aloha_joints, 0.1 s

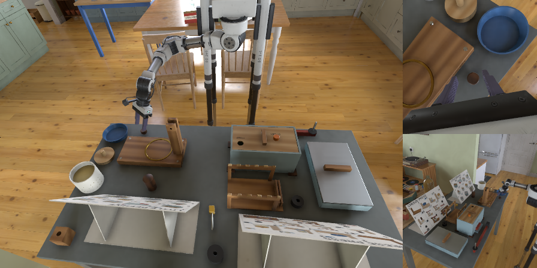R joints 107 79 -94 104 -116 70 39, 598 -455 69, 32 -25 -91, -62 -78 0, 57. Torso joints 674. Base. Camera 1338 29 848, -66 -15 -74, -14 99 -8
[1.872, 1.386, -1.637, 1.821, -2.025, 1.217, 0.680, 0.51, 0.674, 0.000, 0.000, 0.000]

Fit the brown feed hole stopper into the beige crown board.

[1.873, 1.382, -1.642, 1.817, -2.035, 1.210, 0.679, 0.51, 0.674, 0.000, 0.000, 0.000]
